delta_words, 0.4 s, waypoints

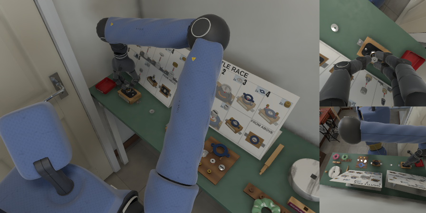R -214 844 880, 0 100 1, -97 0 25, 6, tips 0 -15 176, 15 15 178, -15 13 178. Base. Camera 930, -5 76 65, 100 6 0

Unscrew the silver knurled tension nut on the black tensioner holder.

R left 1 away 3 ccw 47 close 6t500505498i500496498m500497499 B500500500
